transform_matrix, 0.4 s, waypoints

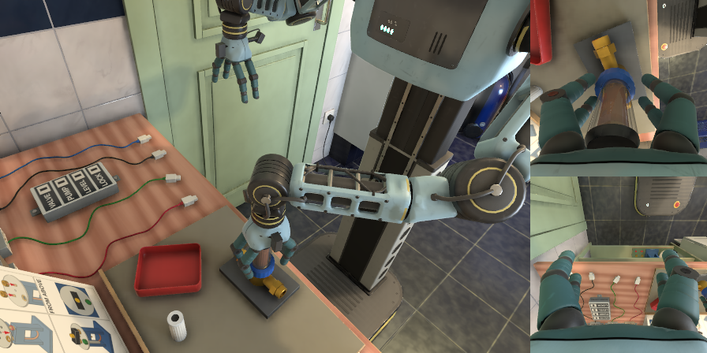R 252 -367 235, 0 0 -100, 0 100 0, 112, tips 19 -66 131, 19 66 131, -19 66 131, -19 -66 131. L 475 21 89, 0 0 -100, -96 27 0, 60, tips 19 38 131, 19 -38 131, -19 -38 131, -19 38 131. Base. Camera 763 298 688, -51 -52 -68, -75 66 7
right matrix: -1.000 0.000 -0.004 0.252 0.000 1.000 0.003 -0.367 0.004 0.003 -1.000 0.235; gripper: 0.112; thumb: 0.019 -0.066 0.131; index: 0.019 0.066 0.131; middle: -0.019 0.066 0.131; ring: -0.019 -0.066 0.131
left matrix: -0.268 -0.964 -0.005 0.475 -0.964 0.268 -0.001 0.021 0.002 0.004 -1.000 0.089; gripper: 0.060; thumb: 0.019 0.038 0.131; index: 0.019 -0.038 0.131; middle: -0.019 -0.038 0.131; ring: -0.019 0.038 0.131
base: 0.000 0.000 0.000

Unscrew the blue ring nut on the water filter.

right matrix: -1.000 0.000 -0.005 0.252 0.000 1.000 0.003 -0.367 0.005 0.003 -1.000 0.235
left matrix: -0.268 -0.963 -0.004 0.477 -0.963 0.268 -0.002 0.020 0.003 0.003 -1.000 0.086; gripper: 0.053; thumb: 0.019 0.033 0.131; index: 0.019 -0.033 0.131; middle: -0.019 -0.033 0.131; ring: -0.019 0.033 0.131
